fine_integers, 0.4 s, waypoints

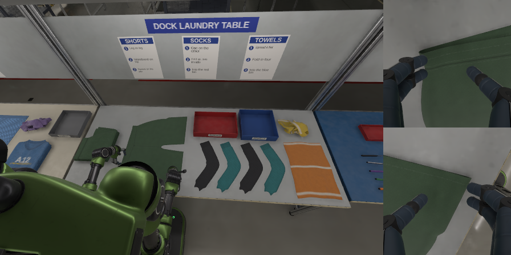R 332 -208 67, 0 0 -100, -94 -34 0, 58, tips 0 -38 146, 12 37 147, -12 37 147. L 459 223 69, 0 0 -100, 94 -34 1, 57, tips 0 38 146, 12 -37 147, -12 -37 147. Base. Camera -15 -405 1248, 55 9 -83, 8 -100 -5
33250,-20760,6725,25729,-18008,69,5769,0,-3786,14553,1152,3692,14667,-1151,3694,14667,45895,22306,6905,25696,17984,32,5747,0,3784,14588,1151,-3673,14691,-1152,-3673,14691,0,0,0

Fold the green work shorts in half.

33216,-19462,3680,25753,-18021,30,5825,0,-3814,14637,1151,3655,14639,-1152,3655,14639,44947,20827,3865,25701,17983,22,5782,0,3812,14590,1152,-3689,14700,-1152,-3689,14700,-1,-2,1
